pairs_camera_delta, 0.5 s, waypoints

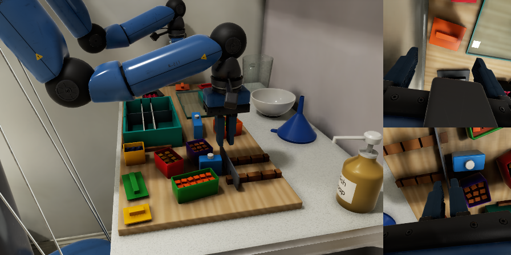R 78 26 716, 2 89 45, -98 10 -15, 14. L -55 -236 1217, 2 89 45, 18 44 -88, 94. Base. Camera 445, -2 -89 -45

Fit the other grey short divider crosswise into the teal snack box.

R: position x=-1 y=-5 z=+5 rotation rx=+0.0 ry=+0.0 rz=+0.1 | L: position x=+0 y=+0 z=+0 | base forward=+0 left=+0 turn_left=+0.0
